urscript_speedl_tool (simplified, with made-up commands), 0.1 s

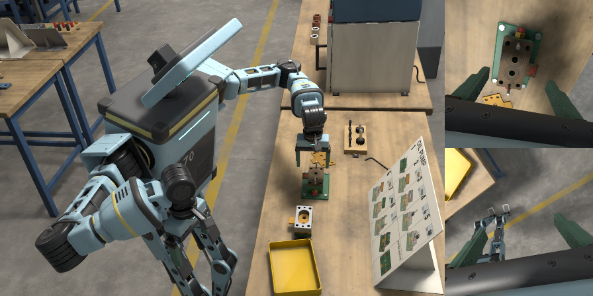R -179 875 795, 0 100 0, -53 0 -85, 110. L 211 1084 1333, 0 100 -1, -98 0 21, 93. Base. Camera 1196, -7 59 81, 99 11 0

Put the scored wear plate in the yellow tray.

right: speedl(in_tool([0.000, 0.000, 0.000, 0.00, 0.00, 0.00]), a=5)
right: rq_move(0)
left: speedl(in_tool([0.002, -0.005, 0.046, 0.00, 0.00, 0.00]), a=5)
left: rq_move(40)
set_base([0.000, 0.000, 0.00])
